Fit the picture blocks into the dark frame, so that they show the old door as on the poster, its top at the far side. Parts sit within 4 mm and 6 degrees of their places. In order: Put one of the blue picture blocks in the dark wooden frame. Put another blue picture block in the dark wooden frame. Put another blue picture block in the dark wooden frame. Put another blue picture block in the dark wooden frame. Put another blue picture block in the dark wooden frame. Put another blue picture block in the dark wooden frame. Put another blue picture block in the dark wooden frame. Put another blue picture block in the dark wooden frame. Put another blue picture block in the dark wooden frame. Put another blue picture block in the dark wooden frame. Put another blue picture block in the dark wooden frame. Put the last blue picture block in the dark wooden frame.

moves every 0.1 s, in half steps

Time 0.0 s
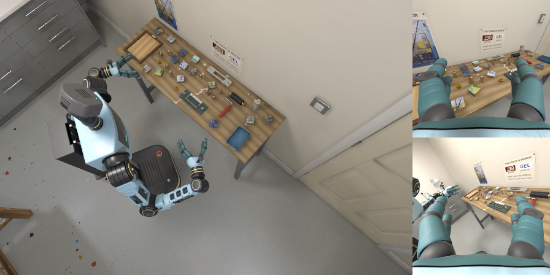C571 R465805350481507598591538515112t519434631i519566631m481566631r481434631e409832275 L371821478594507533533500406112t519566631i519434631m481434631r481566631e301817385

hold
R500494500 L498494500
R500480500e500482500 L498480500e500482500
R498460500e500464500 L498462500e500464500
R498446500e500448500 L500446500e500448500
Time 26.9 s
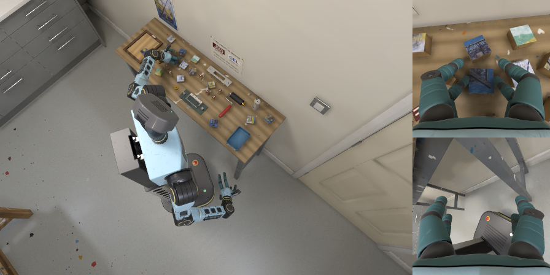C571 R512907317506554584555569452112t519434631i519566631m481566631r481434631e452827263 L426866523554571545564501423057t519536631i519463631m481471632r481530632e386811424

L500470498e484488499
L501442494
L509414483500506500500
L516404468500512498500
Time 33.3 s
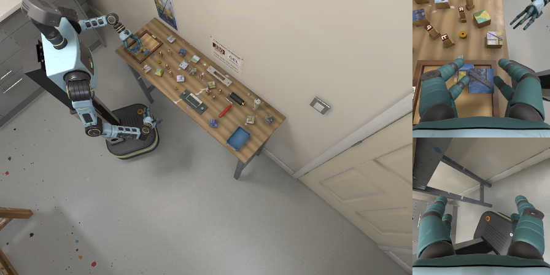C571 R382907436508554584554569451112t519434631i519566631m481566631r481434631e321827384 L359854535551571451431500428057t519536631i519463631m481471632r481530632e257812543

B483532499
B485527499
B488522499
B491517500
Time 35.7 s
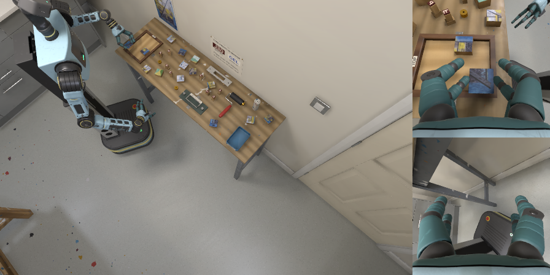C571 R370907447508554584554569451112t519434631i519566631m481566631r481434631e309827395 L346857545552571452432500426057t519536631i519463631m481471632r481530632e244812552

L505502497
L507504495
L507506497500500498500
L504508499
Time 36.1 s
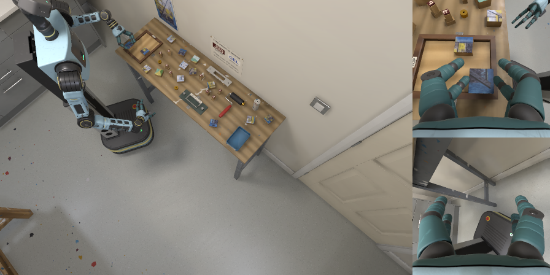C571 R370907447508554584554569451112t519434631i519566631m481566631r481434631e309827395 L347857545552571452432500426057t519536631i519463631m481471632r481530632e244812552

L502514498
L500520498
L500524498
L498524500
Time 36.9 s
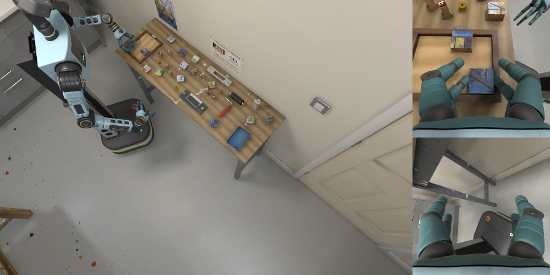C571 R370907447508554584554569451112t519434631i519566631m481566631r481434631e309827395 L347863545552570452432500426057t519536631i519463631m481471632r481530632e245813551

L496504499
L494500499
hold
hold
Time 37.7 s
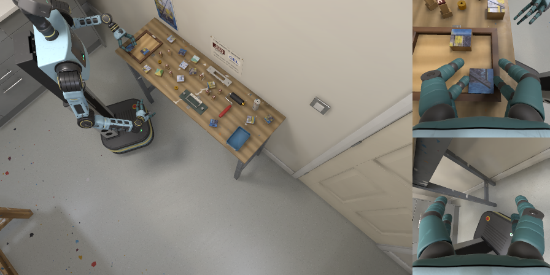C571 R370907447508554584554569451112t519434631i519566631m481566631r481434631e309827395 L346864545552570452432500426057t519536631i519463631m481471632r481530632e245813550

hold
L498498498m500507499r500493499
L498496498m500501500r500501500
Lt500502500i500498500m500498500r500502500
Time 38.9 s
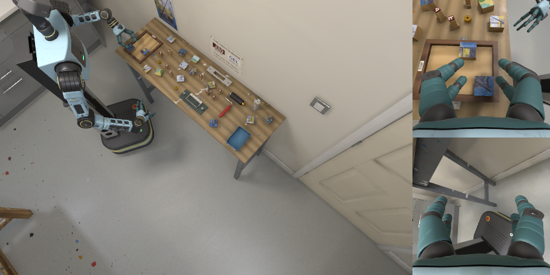C571 R370907447508554584554569451112t519434631i519566631m481566631r481434631e309827395 L351853544553571454434500425057t519537631i519463631m481464631r481536631e247813554

L614466479503476505500
L625480473503470505500
L632488468503468505500e621554485
L637494467503466505500
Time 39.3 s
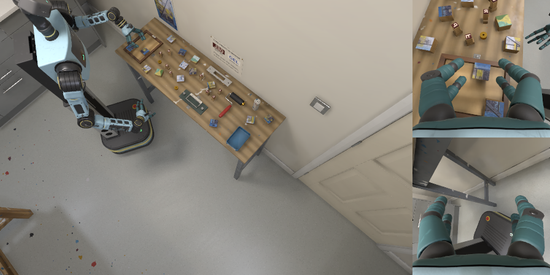C571 R370907447508554584554569451112t519434631i519566631m481566631r481434631e309827395 L370849541557574463446500416057t519536631i519463631m481463631r481537631e263820556

L639496466503466505500
L639498468503466505500
L637498467503468505500
L632502470503470505500
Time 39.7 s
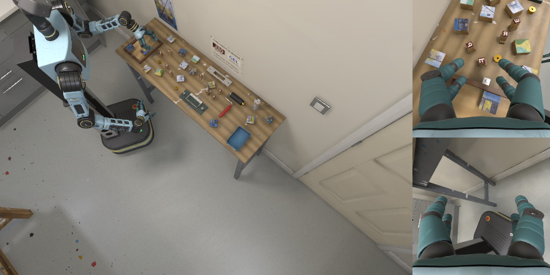C571 R371907447508554584554569451112t519434631i519566631m481566631r481434631e309827395 L391849537560576475462499408057t519536631i519463631m481463631r481537631e285826550

L622506470504472503500
L603514475504476503500
L579522479504480503500
L550520485
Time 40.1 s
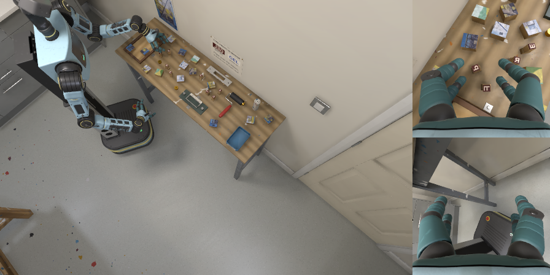C571 R371907447508554584554569451112t519434631i519566631m481566631r481434631e309827395 L409851534561578484475500403057t519536631i519463631m481463631r481537631e301826543

hold
hold
hold
hold
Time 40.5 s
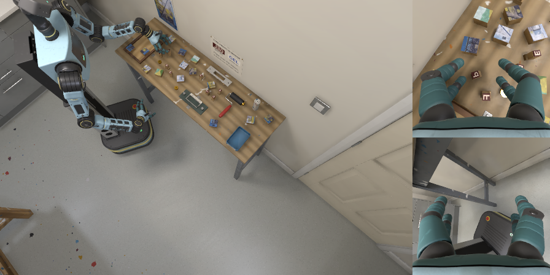C571 R370907447508554584554569451112t519434631i519566631m481566631r481434631e309827395 L413852533561578486478500403057t519537631i519463631m481463631r481537631e304826542

hold
hold
L498500502
L497502504
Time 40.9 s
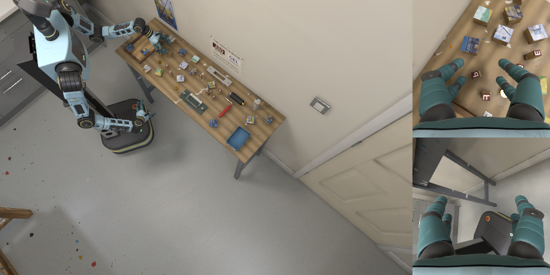C571 R371907447508554584554569451112t519434631i519566631m481566631r481434631e309827395 L413852533561578486477500403057t519537631i519463631m481463631r481537631e304826542

hold
hold
hold
hold
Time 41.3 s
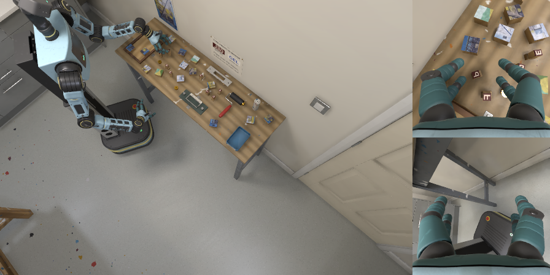C571 R371907447508554584554569451112t519434631i519566631m481566631r481434631e309827395 L412853533561578486477500403057t519537631i519463631m481463631r481537631e304826542

B501499500
B503495500
B506490500
B509483501
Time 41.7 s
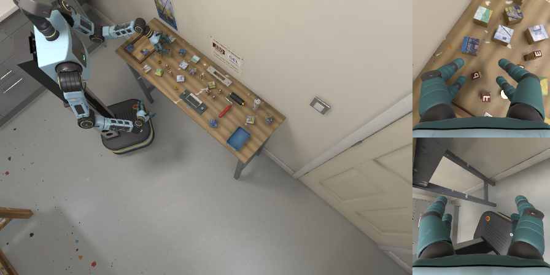C571 R372907446508554584554569451112t519434631i519566631m481566631r481434631e311827393 L414853532561578486477500403057t519537631i519463631m481463631r481537631e306826540

B512478501
B515472501
L499498496 B518467501
B520462501
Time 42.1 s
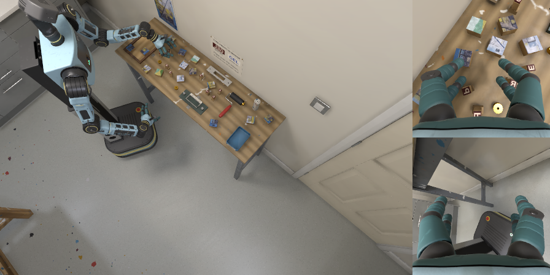C571 R381907437508554584554569451112t519434631i519566631m481566631r481434631e320827385 L422853524561578486478500403057t519537631i519463631m481463631r481537631e314826532

B523458501
B525454501
B528449502
B530445502
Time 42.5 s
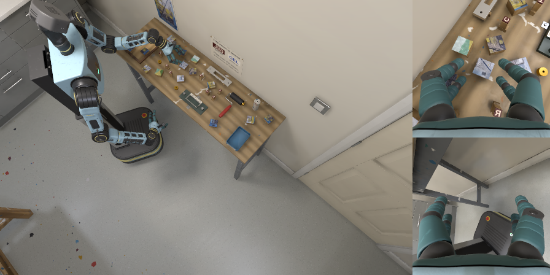C571 R396907423507554584554569451112t519434631i519566631m481566631r481434631e336827371 L437853510561578487478500402057t519537631i519463631m481463631r481537631e329826518

B532442502
B533439502
B535436502
B536434502
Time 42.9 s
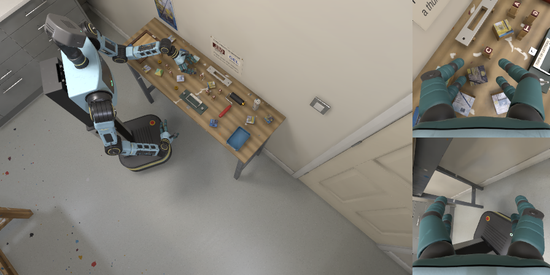C571 R417907404507554584554569452112t519434631i519566631m481566631r481434631e357827352 L458853491561578487479500402057t519537631i519463631m481463631r481537631e349826499

B537433502
B537432503
B537431503
B537431502
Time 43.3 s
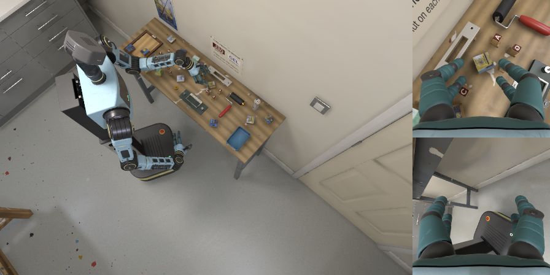C571 R441907384506554584555569452112t519434631i519566631m481566631r481434631e380827330 L481853471561578487479500402057t519537631i519463631m481463631r481537631e372826477

B538432502
B538433502
B537434503
B535435502
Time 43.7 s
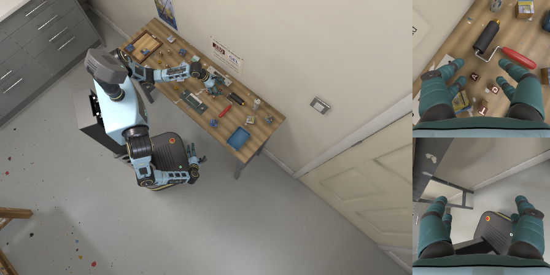C571 R464907363506554584555569452112t519434631i519566631m481566631r481434631e404827310 L504853450561578488480500402057t519537631i519463631m481463631r481537631e395826456

B534437502
B532440502
B531444502
B529447502
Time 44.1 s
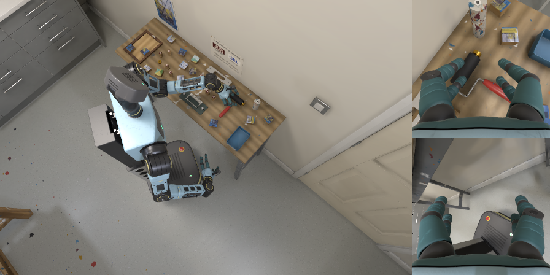C571 R485907344505554584555569453112t519434631i519566631m481566631r481434631e426827291 L524853432561578488481501402057t519537631i519463631m481463631r481537631e415826438

B527451501
B524455501
B522460501
B519464502
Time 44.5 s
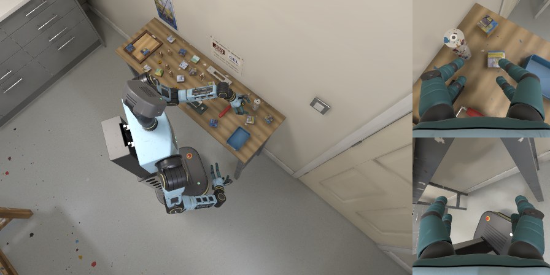C571 R501907331505554584555569453112t519434631i519566631m481566631r481434631e442827277 L540853418561578489481501402057t519537631i519463631m481463631r481537631e431826423

B517470501
B514475501
B511481501
B507486501
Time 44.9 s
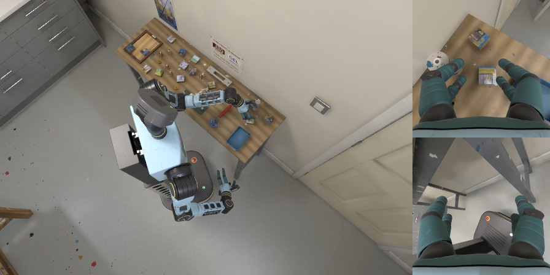C571 R511907323504554584555569453112t519434631i519566631m481566631r481434631e451827269 L549853411561578489481501402057t519537631i519463631m481463631r481537631e440826415

B504492500
hold
hold
hold
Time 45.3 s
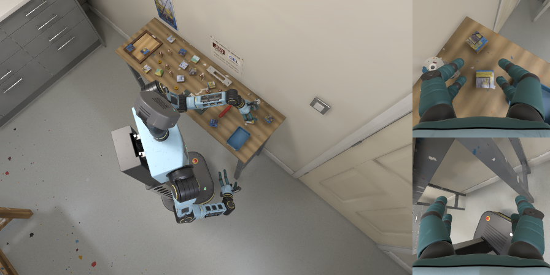C571 R512907321504554584556569453112t519434631i519566631m481566631r481434631e453827267 L551853409561578489481501402057t519537631i519463631m481463631r481537631e442826414

hold
hold
hold
hold
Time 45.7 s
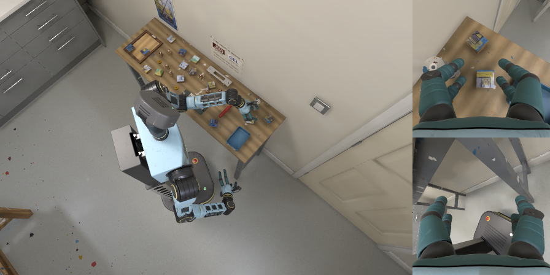C571 R512907321504554584555569453112t519434631i519566631m481566631r481434631e453827267 L551853409561578489481500402057t519537631i519463631m481463631r481537631e442826414

hold
L502496480500502500500
L505494462500504498500
L505494462
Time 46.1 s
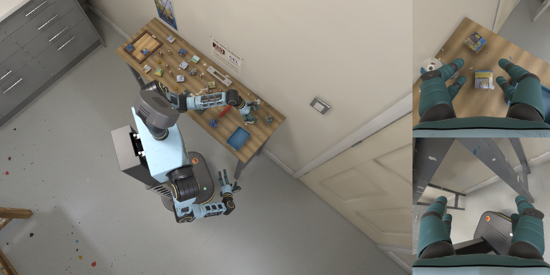C571 R512907322505554584556569453112t519434631i519566631m481566631r481434631e453827267 L551852407561578488481500402057t519537631i519463631m481463631r481537631e443826413

L503496476
L500498490
L498500498498500500500
hold
